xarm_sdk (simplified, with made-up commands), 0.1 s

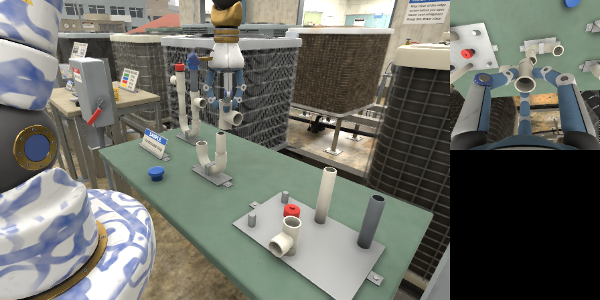R 520 41 241, -1 0 -100, 72 69 -1, 28, tips 0 -21 146, 19 11 146, -20 11 147. Base. Camera 12 -348 413, 72 55 -43, 61 -79 1
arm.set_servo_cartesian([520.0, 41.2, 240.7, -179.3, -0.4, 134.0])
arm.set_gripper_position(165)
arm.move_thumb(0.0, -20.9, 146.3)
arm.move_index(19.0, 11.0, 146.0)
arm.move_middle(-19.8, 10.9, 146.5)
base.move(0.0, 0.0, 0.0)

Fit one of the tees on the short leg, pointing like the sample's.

arm.set_servo_cartesian([530.9, 57.3, 238.5, -179.7, -0.6, 140.0])
arm.set_gripper_position(72)
arm.move_thumb(0.0, -2.6, 138.0)
arm.move_index(-4.7, -0.6, 132.9)
arm.move_middle(3.9, -3.0, 133.1)
base.move(-0.1, -0.2, 0.0)
